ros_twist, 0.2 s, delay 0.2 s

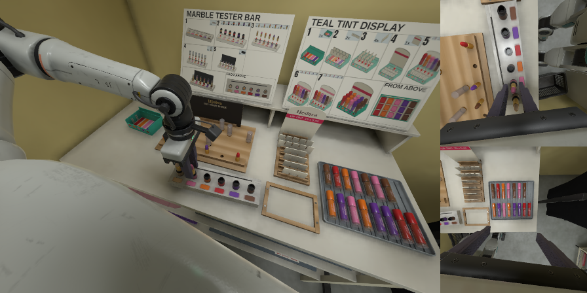R 420 -310 1132, 0 0 -100, 0 -100 0, 128. L 323 237 923, 0 0 -100, -97 -23 0, 30. Base. Head 28 49. Camera 138 36 1335, 57 31 -76, 47 -88 0

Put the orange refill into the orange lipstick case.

right_twist: {linear: {x: 0.000, y: 0.000, z: 0.000}, angular: {x: 0.00, y: 0.00, z: 0.00}}
right_gripper: {position: 0.128}
left_twist: {linear: {x: 0.004, y: 0.008, z: 0.115}, angular: {x: 0.00, y: 0.00, z: 0.00}}
left_gripper: {position: 0.030}
cmd_vel: {linear: {x: 0.000, y: 0.000}, angular: {z: 0.00}}
head: {pan: 0.00, tilt: 0.00}
